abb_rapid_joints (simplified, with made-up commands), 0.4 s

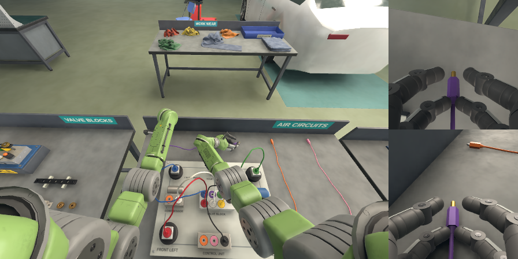R joints -21 26 17 27 -36 -97 -132, 618 -236 27, 32 -84 -44, -93 -36 0, 19, tips 19 -17 147, 18 18 147, -18 8 146, -18 -11 146. L joints -7 4 56 36 22 -127 -123, 545 239 71, -6 39 -92, 99 15 0, 19, tips 18 18 147, 18 -17 146, -18 -9 146, -18 10 146. Torso joints 722. Base. Camera 110 3 783, 63 2 -78, 3 -100 0
T_ROB_R: MoveAbsJ [-20.7,25.9,16.8,27.1,-35.8,-97.4,-132.1], v10, fine, tool0;
T_ROB_R: g_MoveTo 18.8;
T_ROB_R: Set_thumb [18.5,-17.2,146.6];
T_ROB_R: Set_index [18.4,17.6,146.8];
T_ROB_R: Set_middle [-18.4,8.2,145.5];
T_ROB_R: Set_ring [-18.4,-11.1,146.3];
T_ROB_L: MoveAbsJ [-6.6,3.5,56.4,36.2,22.5,-127.0,-123.1], v10, fine, tool0;
T_ROB_L: g_MoveTo 19.1;
T_ROB_L: Set_thumb [18.4,17.8,146.8];
T_ROB_L: Set_index [18.4,-17.3,146.3];
T_ROB_L: Set_middle [-18.4,-9.1,146.2];
T_ROB_L: Set_ring [-18.4,10.1,146.3];
Set_torso [722.1];
Set_base [0.0,0.0,0.0];

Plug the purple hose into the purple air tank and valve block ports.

T_ROB_R: MoveAbsJ [-20.7,23.2,19.9,29.4,-34.7,-98.8,-134.0], v40, fine, tool0;
T_ROB_R: Set_middle [-18.4,1.9,142.9];
T_ROB_R: Set_ring [-18.4,2.6,140.6];
T_ROB_L: MoveAbsJ [-6.6,3.4,56.6,36.3,22.6,-127.1,-123.1], v10, fine, tool0;
T_ROB_L: g_MoveTo 18.6;
T_ROB_L: Set_thumb [18.4,17.7,146.1];
T_ROB_L: Set_index [18.4,-17.3,146.5];
T_ROB_L: Set_middle [-17.4,1.5,142.1];
T_ROB_L: Set_ring [-20.4,-0.3,141.5];
